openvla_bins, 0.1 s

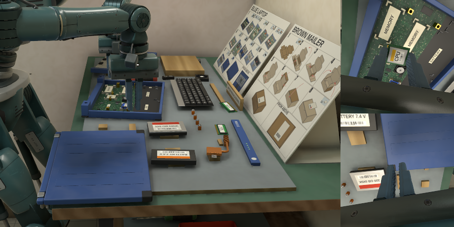R -88 -21 1073, -3 93 37, -97 7 -24, 8. L -172 -130 1432, -3 92 38, 98 -5 19, 34. Base. Camera 506, 3 -93 -37

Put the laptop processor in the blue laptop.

128 128 128 128 128 128 21 124 138 124 127 139 132 51 128 128 128
